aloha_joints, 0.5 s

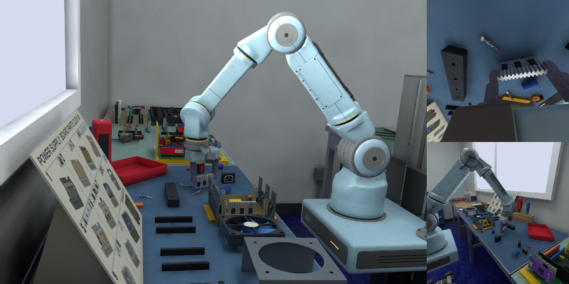R joints 2 34 -17 111 4 44 21, 522 -115 39, 0 0 -100, -87 -49 0, 68. Torso joints 458. Base. Camera 693 1067 411, -18 -96 -21, -98 17 6
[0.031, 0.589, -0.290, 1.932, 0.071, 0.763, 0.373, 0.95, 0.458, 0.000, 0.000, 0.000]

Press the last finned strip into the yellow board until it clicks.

[-0.224, 0.432, -0.409, 2.021, 0.032, 0.852, 0.730, 0.82, 0.458, 0.000, 0.000, 0.000]
